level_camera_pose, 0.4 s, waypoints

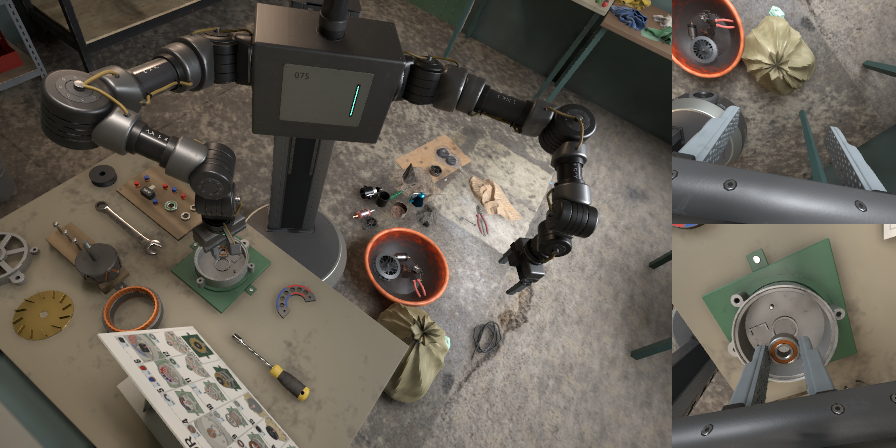R -122 861 484, 1 100 0, -71 0 -71, 31. L 672 900 506, -1 100 0, -2 0 -100, 88. Base. Camera 973, 15 81 56, 98 -18 0
R470715371501600500429500429031 L668725376499600500498500400088 B500500500

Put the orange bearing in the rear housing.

R469720372501600500429500430001
